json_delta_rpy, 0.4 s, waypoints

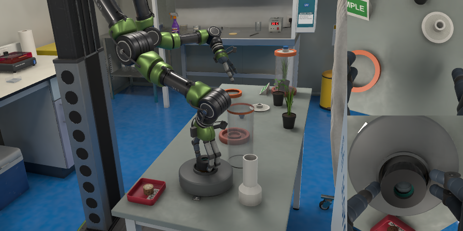R 528 -384 86, 1 -1 -100, 71 -71 1, 66, tips 0 -42 146, 12 41 146, -12 41 146. L 508 395 145, 47 3 -88, 10 -99 2, 126, tips 0 75 145, 12 -74 147, -12 -74 147. Camera 777 -1414 695, -29 88 -38, 95 29 -7

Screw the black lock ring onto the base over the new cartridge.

{"right": {"position": {"x": -0.1, "y": 0.9, "z": 0.9}, "rotation": {"roll": 0.4, "pitch": 0.6, "yaw": 53.4}, "grip": 0.53, "thumb": {"thumb_x": 0.0, "thumb_y": 0.1, "thumb_z": 0.1}, "index": {"index_x": 0.0, "index_y": 0.3, "index_z": 0.0}, "middle": {"middle_x": 0.0, "middle_y": 0.4, "middle_z": 0.0}}, "left": {"position": {"x": -0.1, "y": 0.3, "z": -0.2}, "rotation": {"roll": 0.0, "pitch": -0.1, "yaw": 0.0}}}
